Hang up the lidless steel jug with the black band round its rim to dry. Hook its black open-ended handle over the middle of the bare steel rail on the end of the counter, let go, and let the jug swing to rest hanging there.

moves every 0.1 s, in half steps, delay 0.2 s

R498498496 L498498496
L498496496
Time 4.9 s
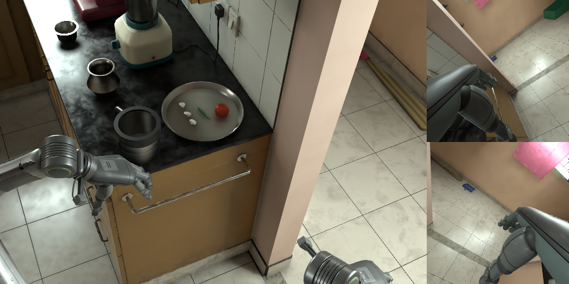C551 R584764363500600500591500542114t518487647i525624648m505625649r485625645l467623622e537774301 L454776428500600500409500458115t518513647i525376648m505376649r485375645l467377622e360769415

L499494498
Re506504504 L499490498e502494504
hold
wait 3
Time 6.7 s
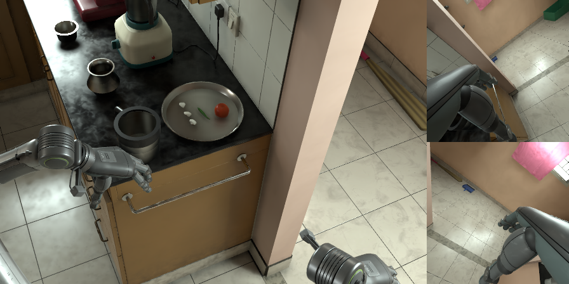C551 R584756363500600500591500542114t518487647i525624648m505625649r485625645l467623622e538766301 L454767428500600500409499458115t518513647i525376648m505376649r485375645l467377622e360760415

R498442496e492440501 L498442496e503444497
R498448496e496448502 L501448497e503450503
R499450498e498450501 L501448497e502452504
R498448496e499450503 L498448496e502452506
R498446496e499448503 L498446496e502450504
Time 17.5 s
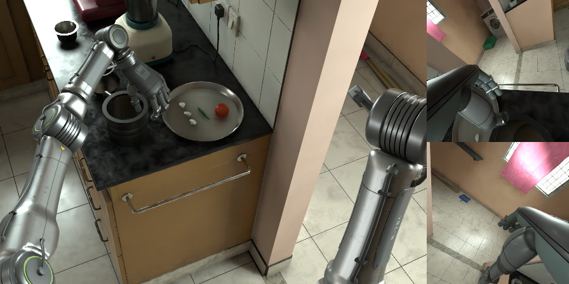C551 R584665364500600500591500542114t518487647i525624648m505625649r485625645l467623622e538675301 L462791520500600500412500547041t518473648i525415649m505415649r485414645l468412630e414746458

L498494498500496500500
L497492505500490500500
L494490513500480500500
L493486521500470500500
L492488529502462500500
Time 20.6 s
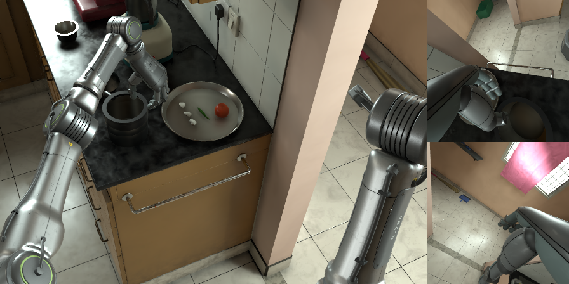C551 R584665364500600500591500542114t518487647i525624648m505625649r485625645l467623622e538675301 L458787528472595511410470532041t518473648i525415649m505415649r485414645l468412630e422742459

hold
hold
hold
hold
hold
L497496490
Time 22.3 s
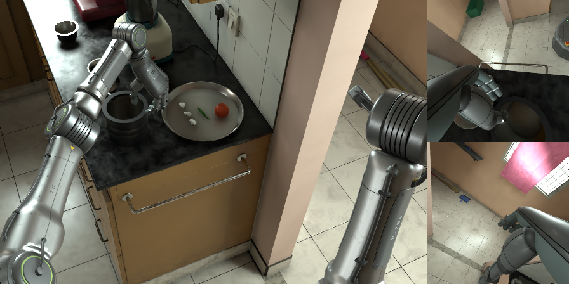C551 R584665364500600500591500542114t518487647i525624648m505625649r485625645l467623622e538675301 L458792527468594513414466537033t518469648i525419649m505419649r485418645l468416630e422745458

L497562494t500496500i500505500m500505500r500505500l500505500
L499554494t500496500i500505500m500505500r500505500l500505500
L499540494t500496500i500505500m500505500r500505500l500505500
L499526494t500496500i500505500m500505500r500505500l500505500
L497512492t499495500i500505500m500505500r500505500l500505500
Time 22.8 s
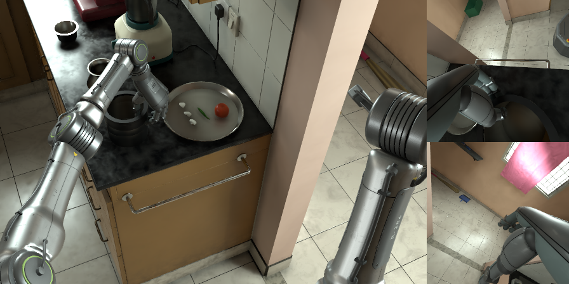C551 R584665364500600500591500542114t518487647i525624648m505625649r485625645l467623622e538675301 L458806528469594513414466537020t518464648i525426649m505426649r485425645l468423630e423752457

Lt499495500i500505500m500505500r500505500l500505500
L497498494t500495500i500501500m500505500r500505500l500505500
Lt500498500m499500500r500505500l500505500
Lt501489496i500507497m500502498r500505500l500505500
Lt502480492i499512496m500505497r500503500
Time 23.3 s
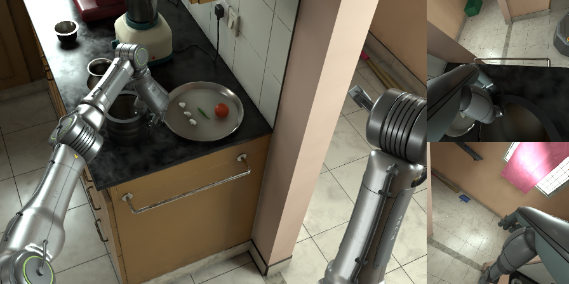C551 R584665364500600500591500542114t518487647i525624648m505625649r485625645l467623622e538675301 L458809528469594513414466537008t518458648i525431650m505433650r485434645l468432630e423754457

Lt502479492i499513495m501506497
Lt502486495i499513495m501506497
Lt502489496i499514495m501506497
hold
hold
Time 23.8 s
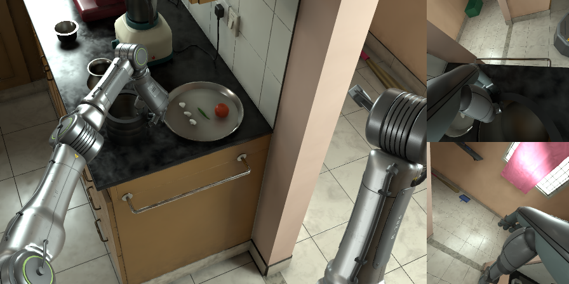C551 R584665364500600500591500542114t518487647i525624648m505625649r485625645l467623622e538675301 L458810528470594513413467538000t518449645i525433649m505434648r485438645l468436630e424753457

hold
hold
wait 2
L499494492
L499488492
L499480492
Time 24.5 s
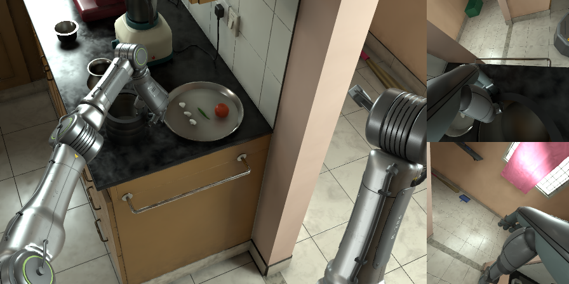C551 R584665364500600500591500542114t518487647i525624648m505625649r485625645l467623622e538675301 L458810528470594513413467538000t518450646i524434649m505435648r485438645l468436630e424753457

L497468494
L497456494t501487495i500514494
L499448492503500504500t501485495i499515494m500506498
L499448492t502482493i499516493m500507497
L497456492t502480491i498517492
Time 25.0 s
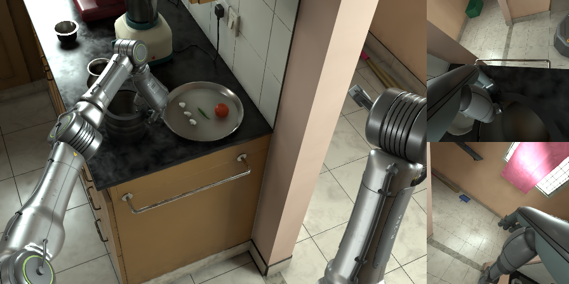C551 R584665364500600500591500542114t518487647i525624648m505625649r485625645l467623622e538675301 L458805528470595513413467538000t518450646i525434649m505435648r485438645l468436630e423752457

L497468494i499518492m500508496
L497480492t502479491i499519492m500508496r500501500l500501500
L499488494
hold
hold
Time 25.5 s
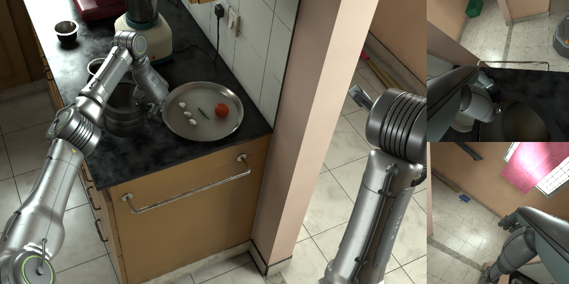C551 R584665364500600500591500542114t518487647i525624648m505625649r485625645l467623622e538675301 L458798528469594513414466538000t518449646i524434649m505435648r485438645l468436630e423749458

hold
L508496487
L519496481
L540498472
L559498463
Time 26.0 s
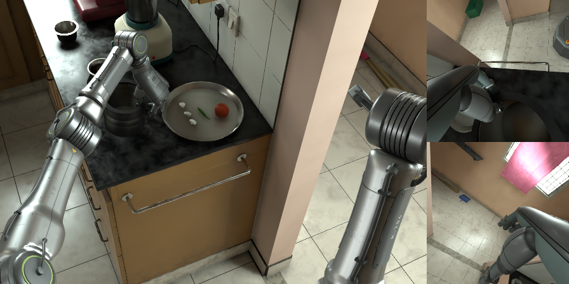C551 R584665364500600500591500542114t518487647i525624648m505625649r485625645l467623622e538675301 L459798527469594513414466537000t517449646i524434649m504435648r485439645l468437630e423748458

L582500451
L599500443
L610502435
L616502434t502480492i500520492
L618502434
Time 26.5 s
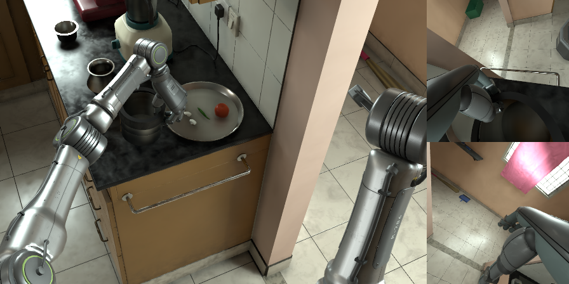C551 R584665364500600500591500542114t518487647i525624648m505625649r485625645l467623622e538675301 L475800519469594514414466537000t517449646i524434649m504435648r485439645l468437630e426754457

L618502434
L617504432
L617508430
L613514429
L610520427
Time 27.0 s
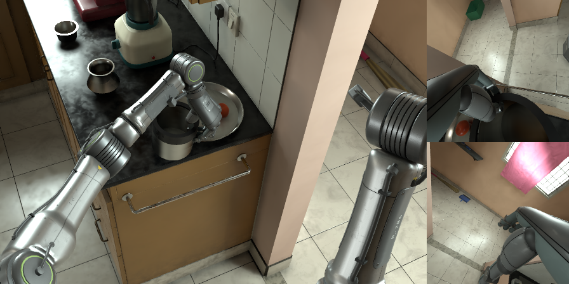C551 R584665364500600500591500542114t518487647i525624648m505625649r485625645l467623622e538675301 L501802505469594513414466537000t518450646i526435649m505436648r485439645l468437630e440762453

L602534422503502508500
L595546417504504514500
L582562413506512523500
L569574409508518529500
L551586407511524535500
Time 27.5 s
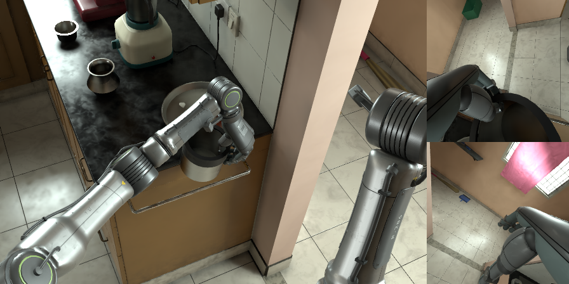C551 R584665364500600500591500542114t518487647i525624648m505625649r485625645l467623622e538675301 L524810490465592515416462538000t518450646i526435649m505436648r485439645l468437630e458769445

L535594408513526534500
L519600410513526534500
L505606414515526534500
L492604420515524530500
L483596430514522526500
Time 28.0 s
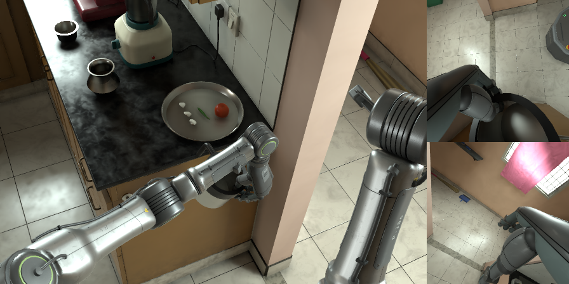C551 R584665364500600500591500542114t518487647i525624648m505625649r485625645l467623622e538675301 L533830471447580529436440548000t518450646i526435649m505436648r485439645l468437630e476780429

L481580442511516519500
L481564454508510513500i497519491
L485546468
L489528477503502504500
L494512487
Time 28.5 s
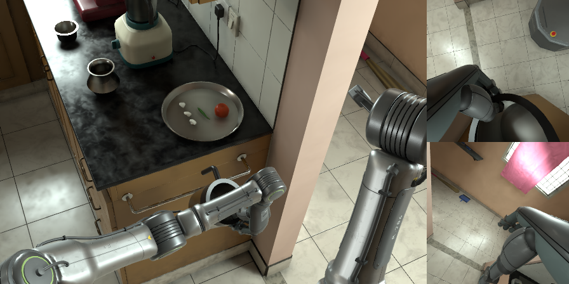C551 R584665364500600500591500542114t518487647i525624648m505625649r485625645l467623622e538675301 L529850459441568542452428550000t518450646i525435649m504435648r485439645l468437630e478796415

L497502492
L497496496502500502500
hold
hold
hold
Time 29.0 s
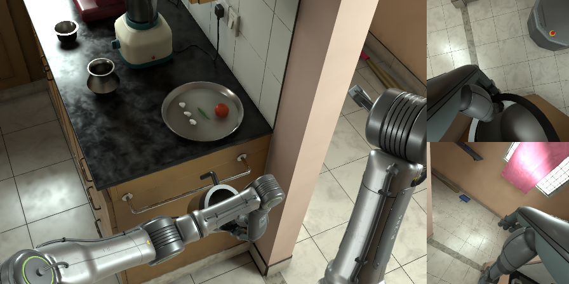C551 R584665364500600500591500542114t518487647i525624648m505625649r485625645l467623622e538675301 L529853457441568543453427550000t517450646i524435649m504435648r485439645l468437630e477799413

hold
L500494498t503481492i499520491
L500494500
hold
hold
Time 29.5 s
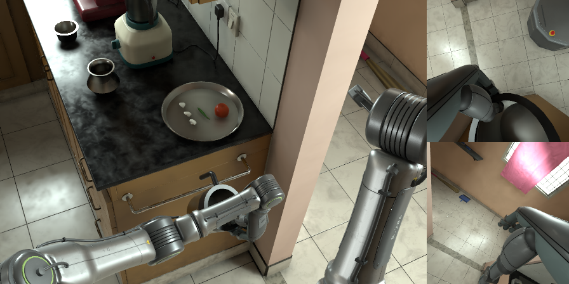C551 R584665364500600500591500542114t518487647i525624648m505625649r485625645l467623622e538675301 L529853457441568543453427550000t517450646i521435649m504436648r485439645l468437630e477799413

hold
L496500499
L494506499
L488520500
L484532500
L477544506i504521490m501507497
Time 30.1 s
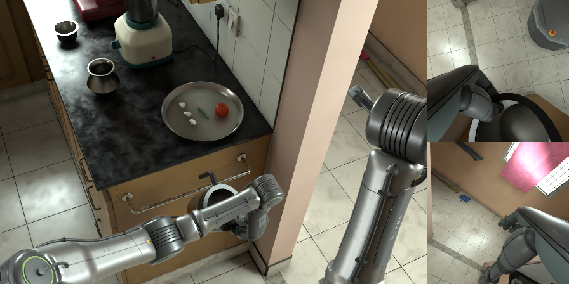C551 R584665364500600500591500542114t518487647i525624648m505625649r485625645l467623622e538675301 L528854458440568543453427550000t516450646i519435649m504436648r485439645l468437630e477799413

L473550510
L470550515
L470550515
L472548512
L473544512
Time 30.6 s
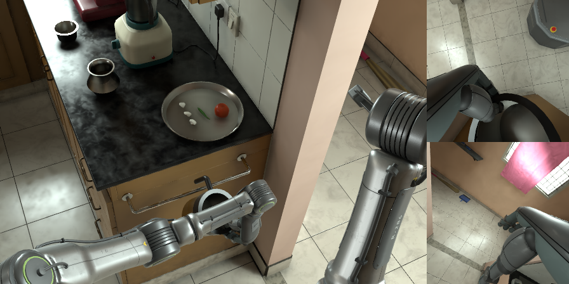C551 R584665364500600500591500542114t518487647i525624648m505625649r485625645l467623622e538675301 L524864460440568543453427550000t516451646i521436648m505436648r485439645l468437630e474802413

L475538512504500501500
L478534513506502501500
L482532513510502499500
L484530513514502498500
L488532512519504493500t503480491
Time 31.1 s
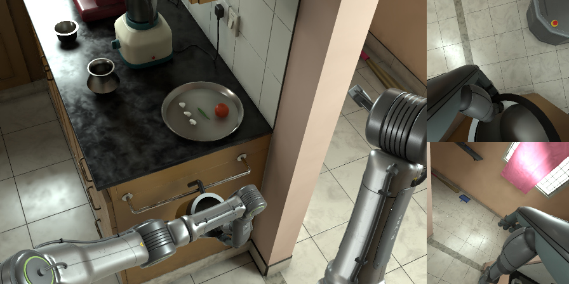C551 R584665364500600500591500542114t518487647i525624648m505625649r485625645l467623622e538675301 L518874464440567543454427550000t516451646i521436648m505436648r485439645l468437630e472803413

L488534514525506488500
L489540520528510484500
L490542526530512483500
L490540530532512483500
L493536531532512485500
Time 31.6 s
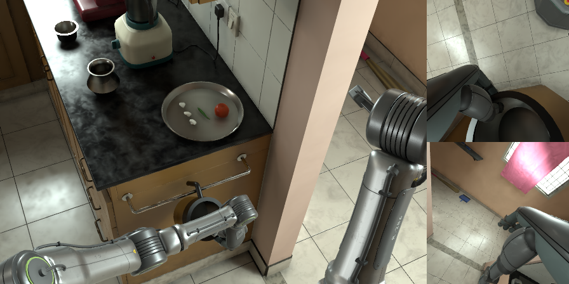C551 R584665364500600500591500542114t518487647i525624648m505625649r485625645l467623622e538675301 L516883468446564555450423541000t516451646i521436648m505437647r485439645l468437630e465811410

L494530529533512489500
L496524525529510494500t502480492m500504498
L496518517524506496500
L499512510516504500500
L498508502
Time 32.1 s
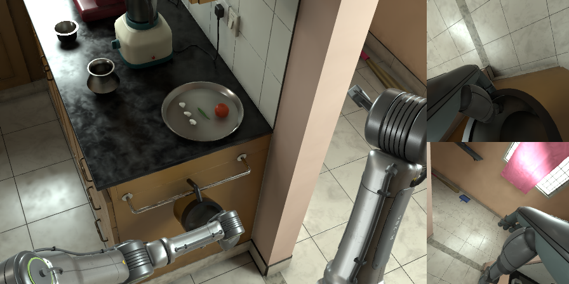C551 R584665364500600500591500542114t518487647i525624648m505625649r485625645l467623622e538675301 L515890477457553573446420526000t516452646i521437648m505438647r485439645l468437630e457818405

Lt503478491
hold
hold
L499504496500500498500t502483494i503515493m500502499
L497504496t501494498i501505498m500501500
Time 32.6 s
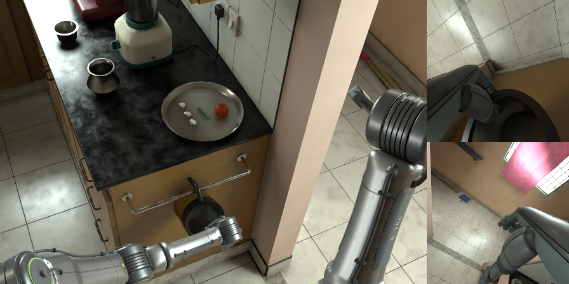C551 R584665364500600500591500542114t518487647i525624648m505625649r485625645l467623622e538675301 L515891479458548577446419521000t516452646i521438647m505438647r485439645l468437630e457819404

L498506498500500500500t500500499i499499500m500499500
L496504499502500502500t500500499r500499500l500499500
L498502498i499498500m500498500r500498500l500498500
L496502499502500502500t501499500i499498500m500498500l500498500
L496502501504500501500t501500500i499496500m500497500r500496500l500496500
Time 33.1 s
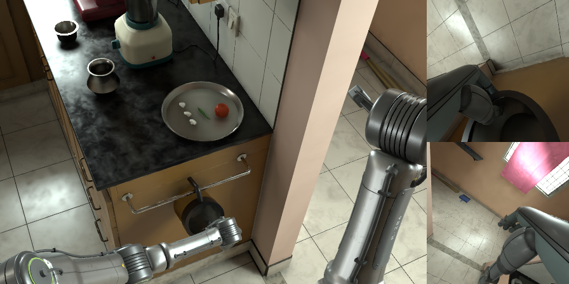C551 R584665364500600500591500542114t518487647i525624648m505625649r485625645l467623622e538675301 L515892479458547578446418520001t515456647i521438647m505437647r485438645l468436630e457819404

Lt502505500i500492501m500492501r500492500l500493500
L503496493t503510500i502488501m500488501r500485500l500491500
L508488483t503515500i502486501m500486501r500489499l500488500
L516480469t502513501i503486501m500487501r500487500l499485500
L522472454t500511501i502487501m500488501r500488500l500485500
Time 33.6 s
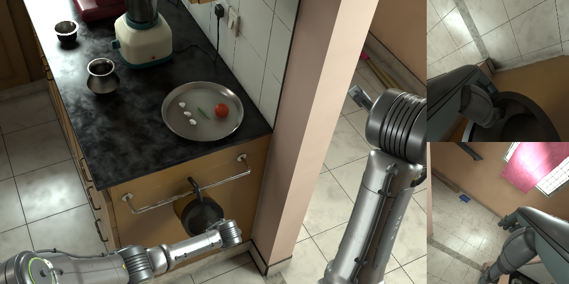C551 R584665364500600500591500542114t518487647i525624648m505625649r485625645l467623622e538675301 L514893480458545579447418519016t516462647i521429648m505428648r485429645l468428630e458819403

L531462437t500509501i502489501m500489501r500487500l500486500
L537452426500500500500t500506500r500491500l500491500
L541442421498500500500
L539434425496500499500
L533430434494500499500
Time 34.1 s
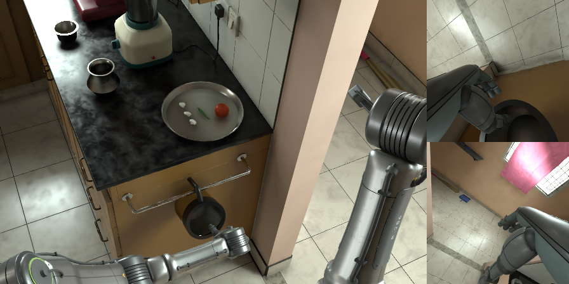C551 R584665364500600500591500542114t518487647i525624648m505625649r485625645l467623622e538675301 L521885468459546579446418519053t518480648i525409649m504409649r485408645l468406630e458822397

L526432446494498499500
L518444461
L512460474
L506476485
hold
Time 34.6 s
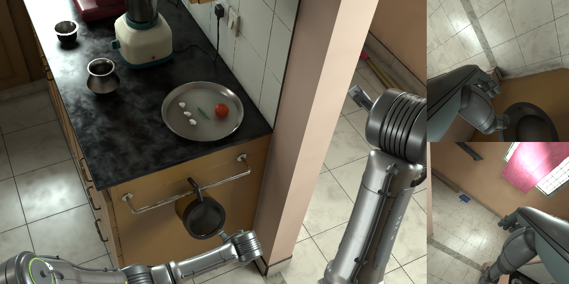C551 R584665364500600500591500542114t518487647i525624648m505625649r485625645l467623622e538675301 L527872455459549577445419522054t518480648i525409649m505409649r485408645l468405630e460824392

hold
hold
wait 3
L502498500
hold
hold
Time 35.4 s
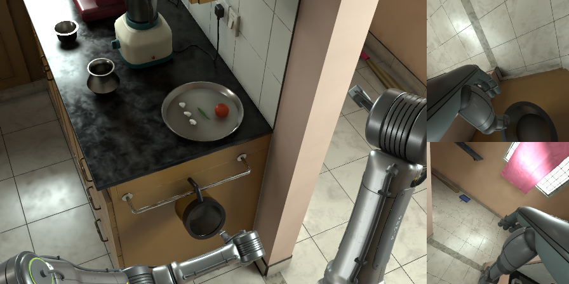C551 R584665364500600500591500542114t518487647i525624648m505625649r485625645l467623622e538675301 L528871454459549577445419522054t518480648i525409649m505409649r485408645l468405630e461824391

hold
hold
hold
hold
hold
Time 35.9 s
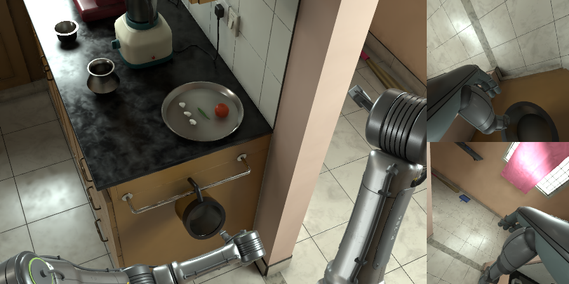C551 R584665364500600500591500542114t518487647i525624648m505625649r485625645l467623622e538675301 L528871454459549577445419522054t518480648i525409649m505409649r485408645l468405630e462824391

hold
hold
hold
hold
hold
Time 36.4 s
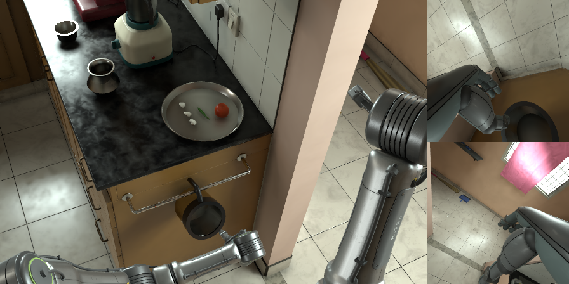C551 R584665364500600500591500542114t518487647i525624648m505625649r485625645l467623622e538675301 L528871454459549577445419522054t518480648i525409649m505409649r485408645l468405630e462824391

done
